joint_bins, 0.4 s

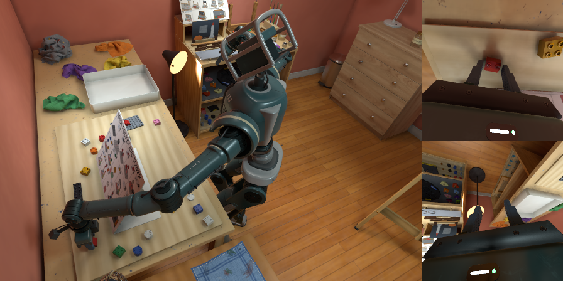R joints 118 106 -84 138 -91 97 -135, 309 -413 288, 47 -12 -88, 25 97 0, 50. L joints 71 69 -85 49 -86 76 15, 433 636 35, -1 -1 -100, 60 -80 0, 41. Torso joints 382. Base. Camera -69 924 1037, 20 -68 -71, -94 -35 7

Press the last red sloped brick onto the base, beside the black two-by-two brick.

128 128 128 128 128 128 128 115 126 127 128 126 129 126 127 95 128 128 128 128
